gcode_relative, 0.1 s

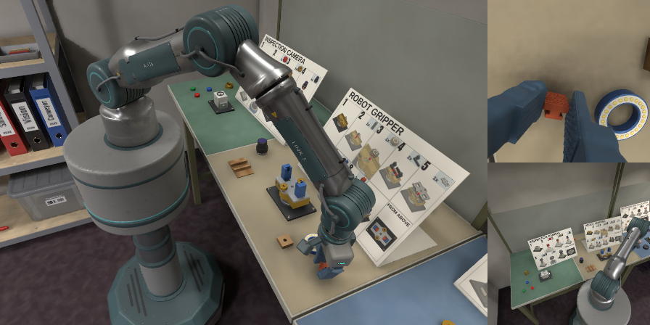R 351 -549 26, 6 16 -99, 31 94 17, 22. Base. Camera -11 -878 706, 33 70 -63, 91 -43 0

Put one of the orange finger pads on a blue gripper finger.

G91 G1 X0.0 Y-0.1 Z2.9 A0.0 B0.0 C0.0 S17.2
